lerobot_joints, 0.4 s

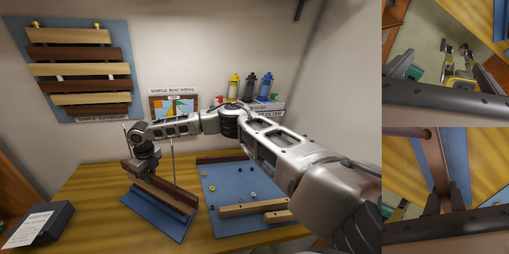R joints 89 24 -102 79 91 -78 27, 506 -104 154, 0 -1 -100, 48 -88 0, 18. L joints 127 55 -89 113 -56 110 -116, 330 219 446, 0 0 -100, 0 -100 0, 110. Torso joints 479. Base. Head -32 29. Camera 117 -48 580, 74 -47 -48, -53 -85 0
{"right_j1.pos": 88.9, "right_j2.pos": 23.6, "right_j3.pos": -101.8, "right_j4.pos": 79.2, "right_j5.pos": 91.3, "right_j6.pos": -78.2, "right_j7.pos": 26.7, "right_grip.pos": 16, "left_j1.pos": 127.4, "left_j2.pos": 54.7, "left_j3.pos": -88.9, "left_j4.pos": 112.9, "left_j5.pos": -56.3, "left_j6.pos": 109.5, "left_j7.pos": -115.6, "left_grip.pos": 100, "t1.pos": 479.3, "forward.pos": 0.0, "left.pos": 0.0, "turn_left.pos": 0.0, "pan.pos": -32.1, "tilt.pos": 28.7}

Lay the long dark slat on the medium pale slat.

{"right_j1.pos": 88.7, "right_j2.pos": 23.6, "right_j3.pos": -101.8, "right_j4.pos": 79.4, "right_j5.pos": 91.0, "right_j6.pos": -78.0, "right_j7.pos": 26.9, "right_grip.pos": 28, "left_j1.pos": 127.4, "left_j2.pos": 54.7, "left_j3.pos": -88.9, "left_j4.pos": 112.9, "left_j5.pos": -56.3, "left_j6.pos": 109.5, "left_j7.pos": -115.6, "left_grip.pos": 100, "t1.pos": 479.3, "forward.pos": 0.0, "left.pos": -0.1, "turn_left.pos": 0.0, "pan.pos": -32.1, "tilt.pos": 28.7}
